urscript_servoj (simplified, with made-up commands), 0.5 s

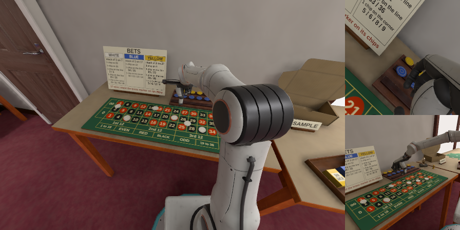R joints -8 15 95 -20 40 6, 715 94 51, -1 0 -100, 100 -3 -1, 28, tips 23 32 155, 23 101 157, 9 62 105, -14 57 94, -31 57 83. Torso joints 335. Base. Camera 24 155 565, 73 -1 -69, -2 -100 0
servoj([-0.1420, 0.2570, 1.6622, -0.3536, 0.6903, 0.1066])
rq_move(202)
set_thumb([0.023, 0.032, 0.155])
set_index([0.023, 0.101, 0.157])
set_middle([0.009, 0.062, 0.105])
set_ring([-0.014, 0.057, 0.094])
set_little([-0.031, 0.057, 0.083])
set_torso([0.335])
set_base([0.000, 0.000, 0.0000])

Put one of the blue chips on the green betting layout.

servoj([-0.1562, 0.5249, 1.3087, -0.4132, 0.7815, 0.1353])
set_index([0.023, 0.102, 0.157])
set_ring([-0.014, 0.057, 0.093])
set_little([-0.030, 0.056, 0.084])
